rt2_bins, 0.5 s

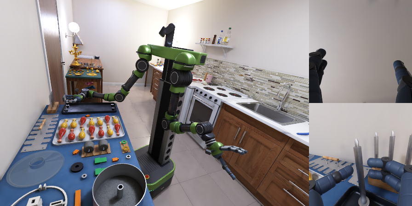R 674 -464 110, 98 20 0, 20 -98 -1, 24, tips 0 -21 129, 12 20 130, -12 20 130. L 192 730 191, 22 97 8, 2 8 -100, 126, tips 0 75 145, 12 -74 147, -12 -74 147. Base. Camera 864 795 652, -65 -66 -39, -75 65 15

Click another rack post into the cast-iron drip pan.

0 113 101 130 128 128 117 207 128 128 128 128 128 128 128 128 128 128 128 128 128 128 128 0 128 128 128 128 128 128 128 128 128 128 128 128
